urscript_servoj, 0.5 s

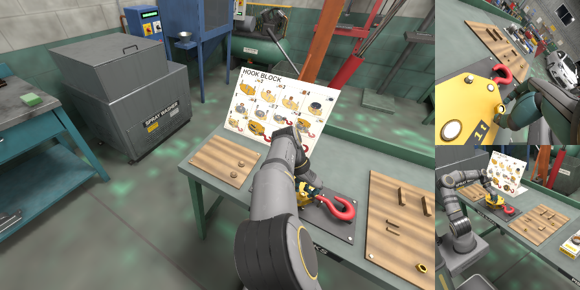R joints 97 -42 111 93 4 81 105, 426 138 69, 0 1 -100, 0 -100 -1, 14, tips 14 20 104, 13 58 105, 6 37 55. Torso joints 483. Base. Camera 9 204 589, 61 38 -70, 53 -85 0
servoj([1.6920, -0.7375, 1.9415, 1.6176, 0.0747, 1.4187, 1.8366])
rq_move(210)
set_thumb([0.014, 0.020, 0.104])
set_index([0.013, 0.058, 0.105])
set_middle([0.006, 0.037, 0.055])
set_torso([0.483])
set_base([0.000, 0.000, 0.0000])

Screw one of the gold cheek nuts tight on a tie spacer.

servoj([0.9917, -0.1800, 1.4764, 2.1509, -0.5236, 0.6568, 1.2753])
rq_move(206)
set_thumb([0.013, 0.020, 0.104])
set_index([0.013, 0.059, 0.105])
set_middle([0.005, 0.036, 0.062])
set_base([0.000, 0.000, -0.0001])
